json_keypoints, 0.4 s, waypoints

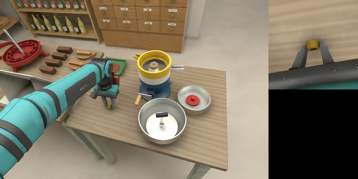R 700 -50 26, -20 2 -98, 8 100 0, 33. Camera 274 -343 721, 60 20 -78, 18 -98 -12
{"arm": {"points": [724.4, -51.5, 143.8, 698.2, -75.9, 26.3, 702.2, -23.4, 26.3]}}

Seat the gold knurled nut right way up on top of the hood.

{"arm": {"points": [758.5, -54.3, 127.1, 700.8, -60.1, 21.6, 702.3, -39.8, 21.6]}}
